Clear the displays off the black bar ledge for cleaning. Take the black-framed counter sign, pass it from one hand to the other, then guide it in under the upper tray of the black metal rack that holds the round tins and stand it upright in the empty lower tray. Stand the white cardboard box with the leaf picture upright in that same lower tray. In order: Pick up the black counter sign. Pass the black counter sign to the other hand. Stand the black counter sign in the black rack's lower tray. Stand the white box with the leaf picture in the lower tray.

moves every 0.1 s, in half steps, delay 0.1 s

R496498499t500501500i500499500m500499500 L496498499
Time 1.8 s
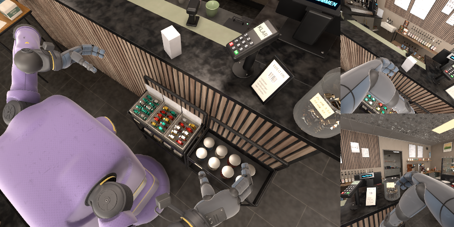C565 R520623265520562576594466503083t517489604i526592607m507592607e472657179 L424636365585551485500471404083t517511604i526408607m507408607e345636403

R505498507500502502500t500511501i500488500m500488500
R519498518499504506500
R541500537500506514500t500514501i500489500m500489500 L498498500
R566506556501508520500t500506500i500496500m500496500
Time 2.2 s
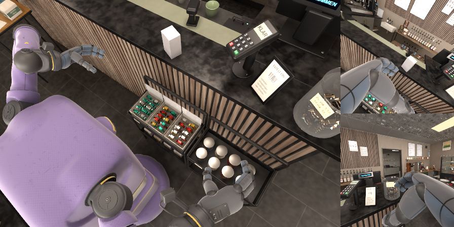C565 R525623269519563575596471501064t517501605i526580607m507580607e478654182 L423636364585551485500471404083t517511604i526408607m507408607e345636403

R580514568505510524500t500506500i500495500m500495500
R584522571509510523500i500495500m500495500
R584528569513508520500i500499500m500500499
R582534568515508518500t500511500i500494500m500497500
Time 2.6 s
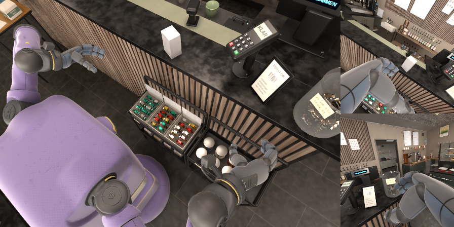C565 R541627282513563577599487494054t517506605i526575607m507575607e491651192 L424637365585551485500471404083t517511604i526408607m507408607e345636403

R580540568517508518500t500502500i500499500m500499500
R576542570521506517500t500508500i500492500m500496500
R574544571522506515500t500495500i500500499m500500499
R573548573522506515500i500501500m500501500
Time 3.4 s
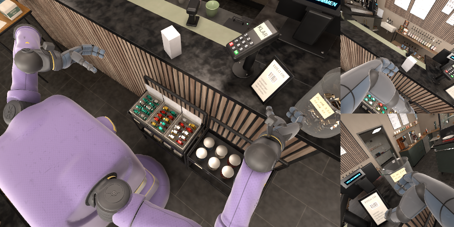C565 R574647315506539592598517487052t517507606i526574607m507574607e514667221 L424637365585551485500471404083t517511604i526408607m507408607e345635403

R557558577528508514500
R553558576528508514500
R541548565524508513500
R527534547517506510500
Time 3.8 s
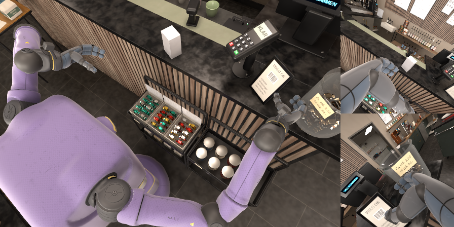C565 R586659332507521598594531486052t517506606i526574607m507574607e518676238 L424636365585551485500471404083t517511604i526408607m507408607e345635402

R513516524511504505500
hold
hold
hold
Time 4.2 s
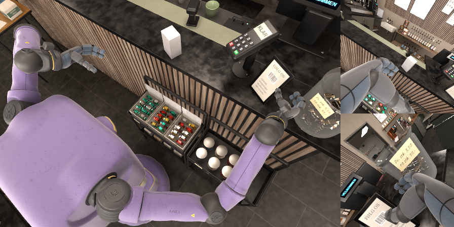C565 R589663336509515598593535486052t517506606i526574607m507574607e518680245 L424636365585551485500471404083t517511604i526408607m507408607e345635402

hold
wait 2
R494492499
hold
hold
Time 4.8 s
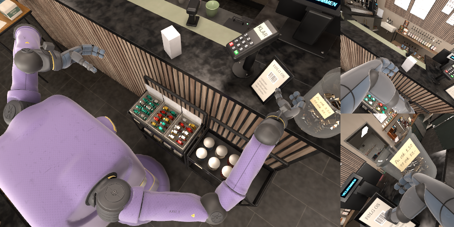C565 R589662336509515598593535486052t517506606i526574607m507574607e518680245 L424636365585551485500471404083t517511604i526408607m507408607e345635402

hold
R499502506500498500500
R500508516498494500500
R502518532496490501500
R506524542494486501500
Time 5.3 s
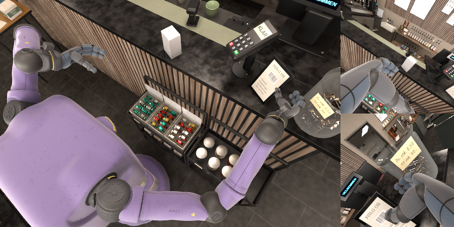C565 R589663338507515599593535488052t517506606i526574607m507574607e518680246 L424636365585551485500471404083t517511604i526408607m507408607e345635402

R508520547496482501500
R509510549498482500500
R506494546502482500500
R505482538504484499500
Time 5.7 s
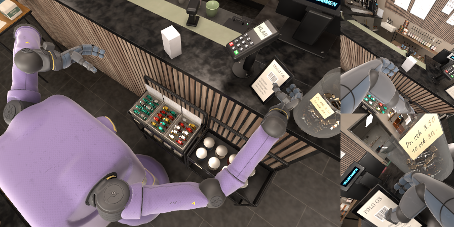C565 R591668348495518598593535498052t517506606i526574607m507574607e518679258 L424637365585551485500471404083t517511604i526408607m507408607e345635402

R503478524506488499500
R498480514506492497500
R497488506
hold
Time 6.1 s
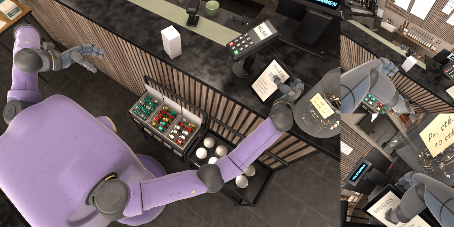C565 R592665354485514598593535509052t517506606i526574607m507574607e517674268 L424637365585551485500471404083t517511604i526408607m507408607e345635402

R496496499500500500500
hold
Rt500505500i500495500m500495500
hold
Rt500505500i500495500m500495500
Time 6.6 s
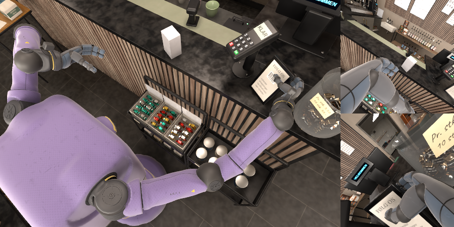C565 R592664355485514598593534509048t517508606i526572607m507572607e517674268 L424636365585551485500471404083t517511604i526408607m507408607e345635402

Rt500504500i500495500m500495500
Rt500504500i500495500m500495500
Rt500504500i500495500m500495500
Rt500504500i500495500m500495500
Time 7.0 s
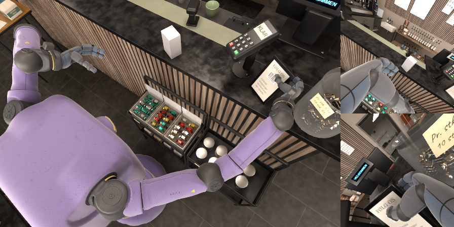C565 R592664355485514598593534509037t517513606i526566607m507566607e517674268 L424636365585551485500471404083t517511604i526408607m507408607e345635402

Rt500504500i500495500m500495500
Rt500504500i500495500m500495500
Rt500504500i500495500m500495500
Rt500504500i500494500m500494500
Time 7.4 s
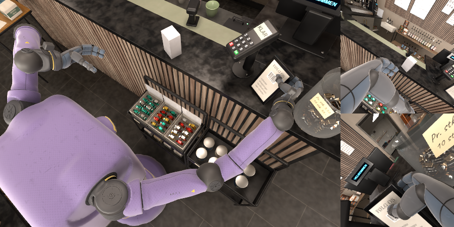C565 R592664355485514598593534509026t517518606i526560607m507560607e517674268 L424636365585551485500471404083t517511604i526408607m507408607e345635402

Rt500504500i500495500m500495500
Rt500505500i500494500m500494500
Rt500505500i500494500m500494500
Rt499500500i500494500m500494500
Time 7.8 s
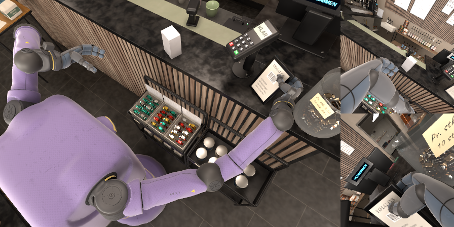C565 R592664355485514598593534509015t517522606i526553607m507553607e517674268 L424636365585551485500471404083t517511604i526408607m507408607e345635402

R498498498i500494500m500494500
Ri500494500m500499500
Rt501510498i500495498m500498499
Rt502525492i500488493m500495497
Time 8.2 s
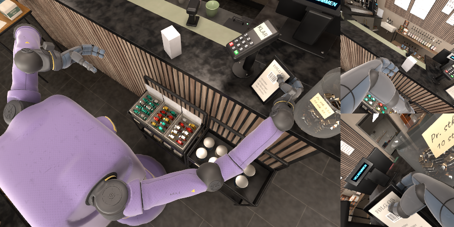C565 R593664355485514598593534509011t517521606i526548607m507548607e517674268 L424636365585551485500471404083t517511604i526408607m507408607e345635402

Rt504535484i500480487m500490494
Rt504536483i500478485m500488494
Ri500476485m500487493
hold
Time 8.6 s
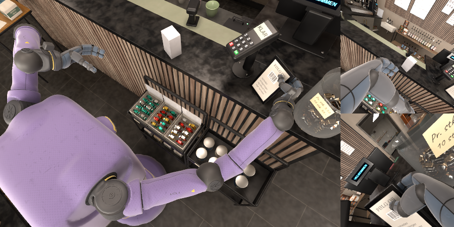C565 R592664355485514598593534509006t517526605i526547606m507547607e517674268 L424636365585551485500471404083t517511604i526408607m507408607e345635402

hold
Rt504535483i500477485
hold
hold
hold
R495498497
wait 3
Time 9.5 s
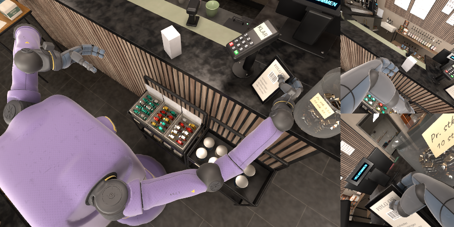C565 R592664355485514598593534510006t517526605i526547606m507547606e517674268 L424636365585551485500471404083t517511604i526408607m507408607e345635402

R498494498 L498498502506504503500t500489501i500512500m500512500
R498488500 L501498506513510508500
R494476499498500500500 L504498512522516515500t500486501i500511500m500511500
R488464498 L504500516531522520500i500506500m500506500
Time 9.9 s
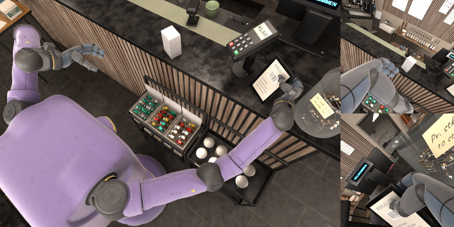C565 R593664355485514598593534509006t517526605i526547606m507547606e517674268 L424637365583554484498475403070t517503606i526417607m507417607e344636403

R474458487500498500500 L504500518535526521500t500490501i500507500m500504500
R457462480500496500500 L507500519537528523500t500496500i500504500m500504500
R444468473500494500500e506512443 L507502519537528523500t500500499i500501500m500501500
R438470472 L509502519537526523500t501486499i500511499m500505500
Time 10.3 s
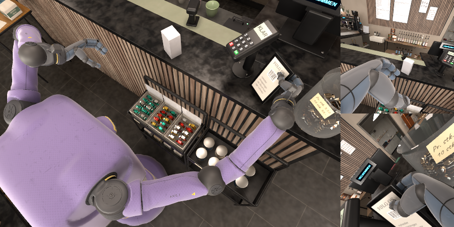C565 R588657353484516597593535510006t517526605i526547606m507547606e518673264 L426638369569570485482498402052t517492606i526424607m507424607e343636403

R430474473500496498500 L509502519537526523500t500500499i500503500m500503500
R422478474 L509502519537528523500t500488499i500510498m500506499
R416482479498498500500 L509502521537528523500t499506500i500498500m500498500
R411484486496500501500 L511504523539526523500
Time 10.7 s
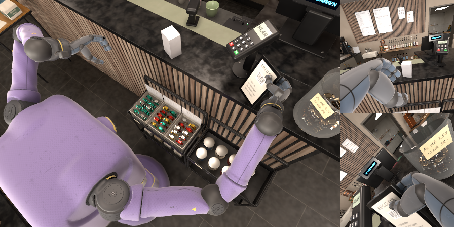C565 R574653347482516597593534512006t517526605i526547606m507547606e519676249 L428639374553584494461518410042t517487605i526429606m507429606e343636403

R405488499498502498500 L511506521539526521500e500496498
R403494511500504498500 L513506520539526521500t500504500
R405498531500506498500 L513504520537526523500
R412504550500510500500 L513506520537524523500
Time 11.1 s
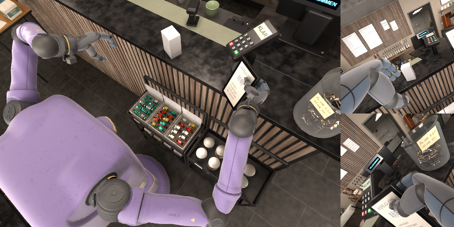C565 R555651346484518597594533510006t517526605i526547606m507547606e518677241 L430641379538592510440533427049t516492606i526427607m507427607e343636403

R420506567502512500500 L515506522539524523500
R428504576504514497500 L515506520539526523500
R437504583506518497500e491516600 L515506518539526523500
R443506588506520499500e485512609 L515506518539524521500
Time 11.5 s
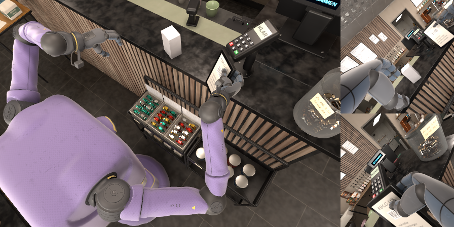C565 R538653359493517598595532502006t517526605i526547606m507547606e518681254 L434642385525592531422538450050t516492606i526427607m507427607e345635402

R448504592504522499500e476508618 L517506520539524521500
R450506596504526499500e464504624 L517510520541524523500
R452506595504528501500e454496623 L517508520541522523500
R452506591502530502500e442494623 L517508518539522523500
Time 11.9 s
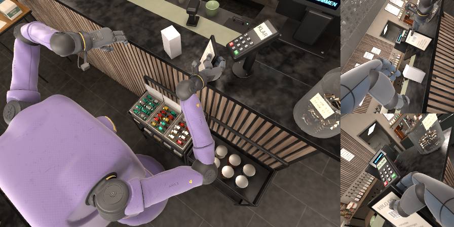C565 R526655381512514598593532484006t517526605i526547606m507547606e510683284 L438644391517581555408533480050t516492606i526427607m507427607e347634402

R455506585500532502500e426500621 L518508516539522521500
R456508579500530502500t505535482 L516506516537522519500
R465508557500522500500 L512504513528516516500
R476504534500514500500 L507502507520510511500
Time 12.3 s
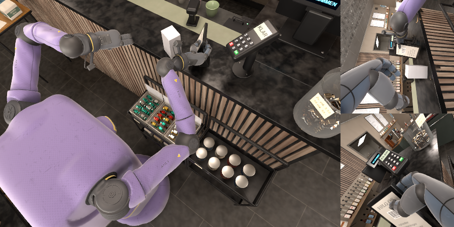C565 R519658397530514594588534466006t517526605i526547606m507547606e498682302 L442646395516568572402522501050t516492606i526427607m507427607e348634402

R490500514500508500500 L506500499511506505500
hold
hold
hold
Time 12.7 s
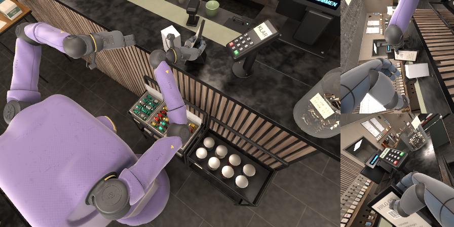C565 R516659403537515592585534460006t517526605i526547606m507547606e492680308 L443646396516562577402516508050t516492606i526427607m507427607e349634402

hold
L497496496
R501496496 L497494494
hold
hold
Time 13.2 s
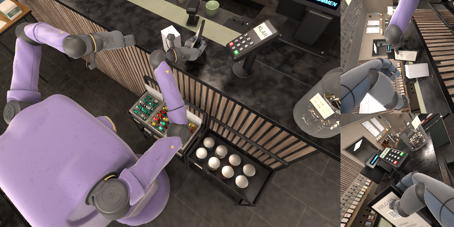C565 R516659402537515592585534460006t517526605i526547606m507547606e492680308 L443646396516562577402516507050t516492606i526427607m507427607e349634401

hold
R499498496502500500500
R499500496504500499500
R499504496504500499500
R498506498506500499500
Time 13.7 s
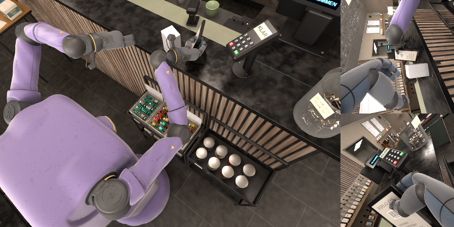C565 R516659402537514592585534461006t517526605i526547606m507547606e492681308 L443646396516562577402516507050t516492606i526427607m507427607e349634401

R498508498506500499500
R500508498506500497500
R500508498506500497500
R500508498506500497500
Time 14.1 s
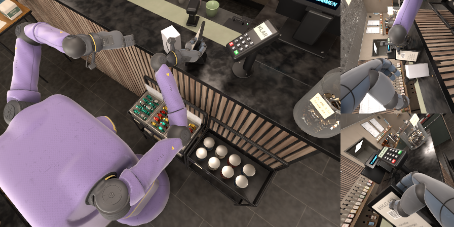C565 R516661403537510592586535462006t517526605i526547606m507547606e492683307 L443646396516562577402516507050t516492606i526427607m507427607e349634402

R500504498
R499504496504500499500
R497506496
R497508496
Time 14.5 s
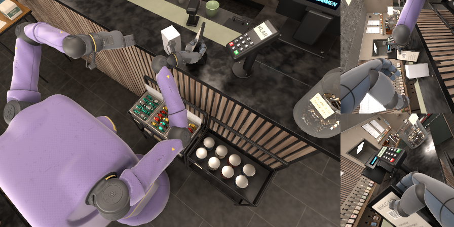C565 R516663403537507593586535463006t517526605i526547606m507547606e492685306 L443646396516562577402516507050t516492606i526427607m507427607e349634401

R498508498500500500500
R500508498
R499496496
hold
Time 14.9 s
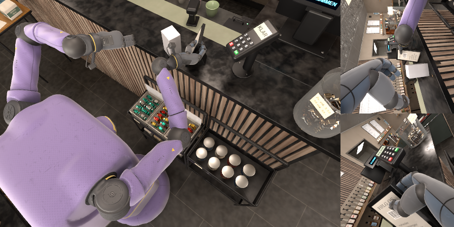C565 R516665403537506593586535463006t517526605i526547606m507547606e492686306 L443646396516562577402516507050t516492606i526427607m507427607e349634401

R498496498
hold
Rt505535482i500478487
hold
Rt504530487i500482490m500490495
Rt501512497i500493497m500496499
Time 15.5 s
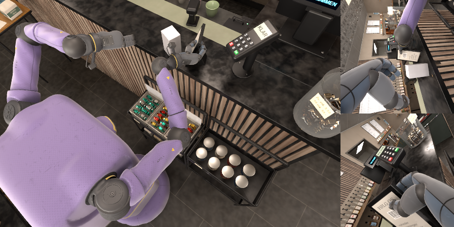C565 R516665403537507593586535463006t517526605i526547606m507547606e492686306 L443646396516562577402516507050t516492606i526427607m507427607e349634402

Rt500499500i500501500m500501500
Rt500497500i500503500m500503500
Rt500496499i500505499m500505499
Rt500487499i500517499m500515499
Rt500490500m500515500
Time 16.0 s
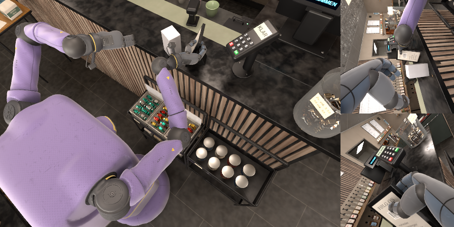C565 R516664403537507593586535463015t517521605i526552606m507552606e492686306 L443646396516562577402516507050t516492606i526427607m507427607e349634401

Rt500495500i500511500
Rt500501500
Ri500501500
R499498496
R496498486
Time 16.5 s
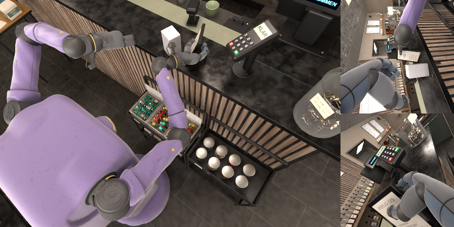C565 R516664403537507593586535463034t517515605i526565606m507565606e492686306 L443646396516562577402516507050t516492606i526427607m507427607e349634402

R492498473
R486500454
R482500440
R479498436499494496500e509546464
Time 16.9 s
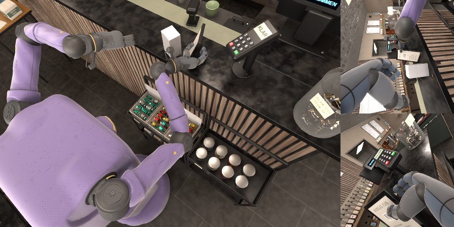C565 R514665396537507593586535463034t517515605i526565606m507565606e494689303 L443646396516562577402516507050t516492606i526427607m507427607e349634402

R480496442500488488500e501558462
R488496457503480475500e501560451
R496494472505470465500e515548435
R501496480505464459500e534526421
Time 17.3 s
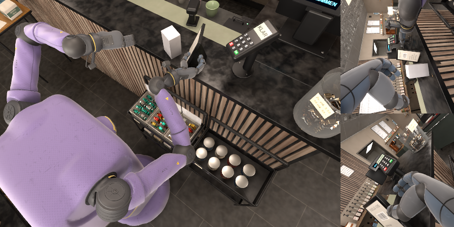C565 R511664385527501596593524474034t517515605i526565606m507565606e496700294 L443646396516562577402516507050t516492606i526427607m507427607e349634401

R504496483504462457500
R504494483502460457500
R504492483500458458500 L500498498
R506490483498458458500 L509500495504502501500
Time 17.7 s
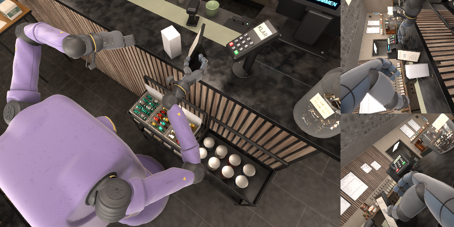C565 R511663382498495600600493502034t517515605i526565606m507565606e504703277 L443646396516562577402516507050t516492606i526427607m507427607e349634402

R508490483496458458500e539458430 L523504491509506505500
R509488479497458460500e538448436 L544510484513510508500
R507486477495458462500 L562516481519514509500
R507486475493458461500 L574520478522516511500
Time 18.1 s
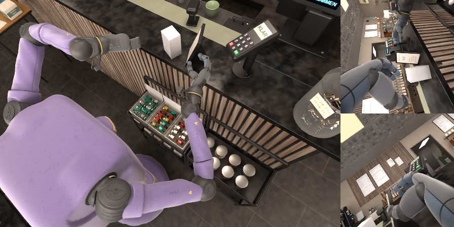C565 R512662378467502594588464531034t517515605i526565606m507565606e513695261 L450648394518557580402511514050t516492606i526427607m507427607e354633401

R504484473493460461500 L576522478524516511500
R504482469491460463500 L575522476526516511500
R501482466491458463500 L573524476526516511500e565502473
R503480461489458463500 L573522476525516509500e564502469
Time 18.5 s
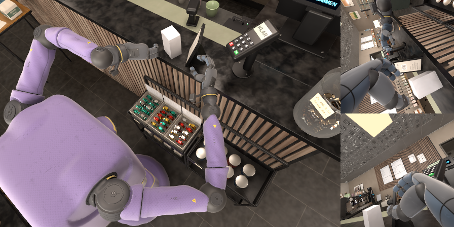C565 R513659372444520580561445557034t517515605i526565606m507565606e518680253 L467653390523544587403499526050t516492606i526427607m507427607e369634397

R501482462487460461500 L574522478525516509500e564508467
R500480458487460461500 L574526480527514508500e564514465
R498480456485458462500 L576528482527514508500e563514461
R496478456483458462500 L577528485529514508500e561518459
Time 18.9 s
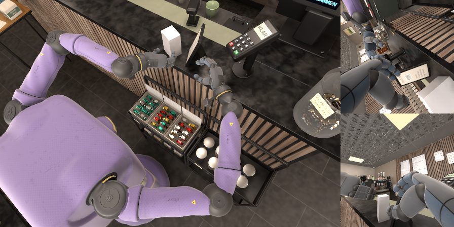C565 R514657363432543559525438575034t517515605i526565606m507565606e520666251 L484658386530528591407486535050t516492606i526427607m507427607e383635390

R492476455481458462500 L573526490531514508500e559526460
R492478455479458463500 L570526498531514508500e552544467
R494476454481460464500 L565524505529512506500e549556471
R495482464484470472500 L550520509523510505500e539560478
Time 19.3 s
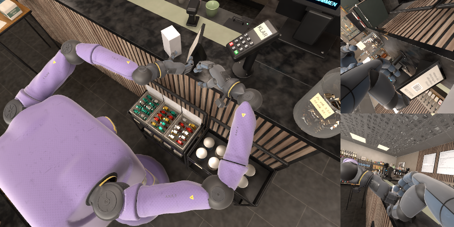C565 R514654353434569530484448584034t517515605i526565606m507565606e520656256 L501664385538510592413471539050t516492606i526427607m507427607e395640381

R493482475489480479500 L531508508517506504500e526544484
R492494485492488489500 L513506504510504501500e515528492
Le506510497
R496498499 L494498499500500500500
